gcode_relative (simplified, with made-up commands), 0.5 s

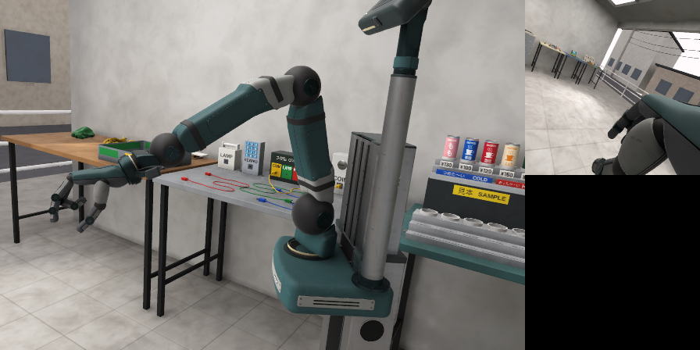R 591 268 1006, 32 36 -88, 92 12 38, 20, tips 15 22 124, 15 72 125, 6 43 74. Base. Camera 277 1010 1293, -7 -97 -22, -99 5 9

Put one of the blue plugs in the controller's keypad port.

G91 G1 X9.4 Y-138.7 Z-13.1 A4.4 B1.9 C-15.9 S20.1
